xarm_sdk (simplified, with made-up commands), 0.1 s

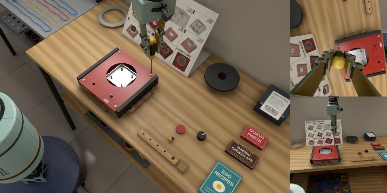R 150 -689 223, 0 0 -100, -32 95 0, 30. Base. Camera -534 -585 947, 54 -6 -84, -12 -99 0
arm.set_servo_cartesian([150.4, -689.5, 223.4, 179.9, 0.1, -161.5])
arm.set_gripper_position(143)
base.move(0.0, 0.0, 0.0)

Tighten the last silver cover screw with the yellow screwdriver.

arm.set_servo_cartesian([149.4, -689.4, 220.4, 179.9, 0.1, -151.5])
arm.set_gripper_position(97)
base.move(-0.1, 0.0, 0.0)
